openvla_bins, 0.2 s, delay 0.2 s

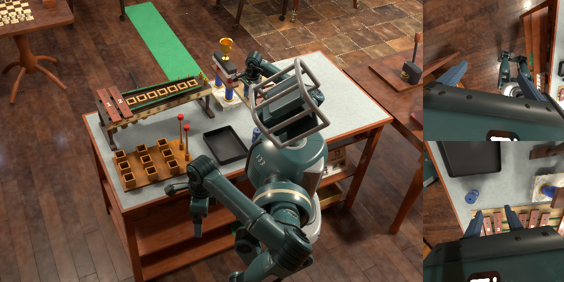R 176 -198 2119, -2 70 72, -54 -61 58, 47. L -32 220 1353, -2 70 71, 10 -71 70, 110. Base. Camera 1577, 2 -70 -71

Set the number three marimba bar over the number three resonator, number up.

128 128 128 128 128 128 110 128 128 128 128 128 128 255 103 105 120
